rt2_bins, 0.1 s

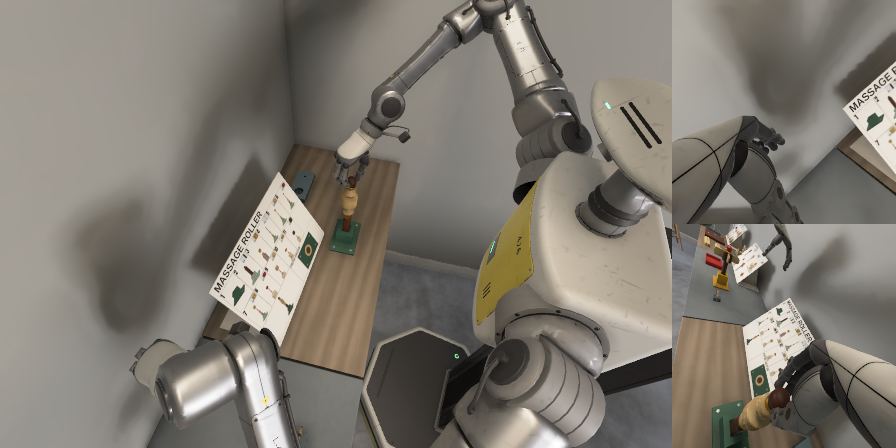R 512 -217 293, 0 -1 -100, 55 83 -1, 24, tips 15 27 134, 26 67 135, 7 67 135, -12 47 60. L 582 398 340, 0 0 -100, -100 0 0, 104, tips 9 10 133, 25 -112 135, 7 -113 135, -11 -113 131. Base. Camera 302 432 982, 21 -56 -80, -91 -40 4

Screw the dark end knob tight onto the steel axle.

0 128 129 128 129 129 156 195 128 128 128 128 128 128 128 128 128 128 128 128 128 128 128 128 128 128 0 128 128 128 128 128 128 128 128 128 128 128 128 128 128 128
